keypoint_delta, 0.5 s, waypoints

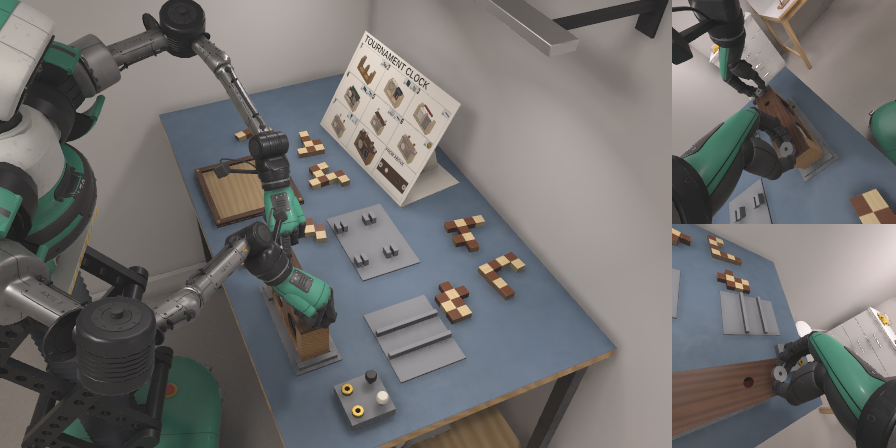R -45 960 727, 0 100 1, 96 0 -28, 17, tips 14 28 124, 24 61 126, 6 60 125, -10 43 56, -22 42 51. L -120 960 904, 0 100 2, -28 -2 96, 17, tips 16 -30 124, 24 -62 125, 6 -63 125, -10 -43 56, -22 -42 51. Base. Camera 1096, 0 70 71, 100 0 0

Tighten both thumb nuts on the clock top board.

R498500500526500510474500490t504517495i498490497m500494497r500499500l501500500 L499500501524500480479499513t500483495i499508498m500509496r500500500l501500500 B500500499
